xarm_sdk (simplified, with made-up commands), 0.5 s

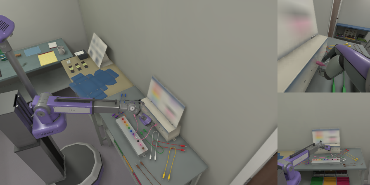R 822 -235 102, 53 8 -85, 27 -96 8, 9, tips 15 28 122, 15 68 123, 6 36 86, -9 31 78, -18 32 70. Base. Camera 440 -1114 1392, 21 68 -70, 95 -32 -3
arm.set_servo_cartesian([821.7, -235.2, 102.2, 174.6, -31.9, 18.5])
arm.set_gripper_position(83)
arm.move_thumb(15.0, 28.3, 122.3)
arm.move_index(15.3, 68.4, 122.9)
arm.move_middle(6.3, 36.4, 86.5)
arm.move_ring(-8.8, 31.3, 78.2)
arm.move_little(-17.9, 32.1, 69.8)
base.move(0.0, 0.0, 0.0)

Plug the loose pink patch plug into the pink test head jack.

arm.set_servo_cartesian([783.6, -185.8, 99.3, 154.5, -35.6, 49.0])
arm.set_gripper_position(70)
arm.move_thumb(15.0, 28.3, 121.7)
arm.move_index(15.3, 66.9, 122.9)
arm.move_middle(6.1, 36.5, 86.6)
arm.move_ring(-8.8, 31.1, 77.6)
arm.move_little(-17.6, 32.4, 70.6)
base.move(0.2, 0.1, 0.0)
